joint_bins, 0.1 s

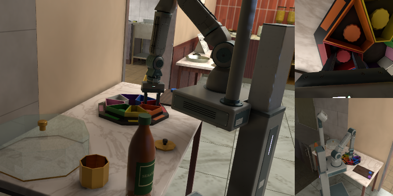R joints -15 42 9 136 -60 6 -64, 366 132 40, -1 0 -100, 57 82 0, 50. Torso joints 601. Base. Camera -607 1177 541, 66 -69 -31, -70 -71 8

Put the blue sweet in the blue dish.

140 123 142 129 135 137 120 115 128 128 128 128
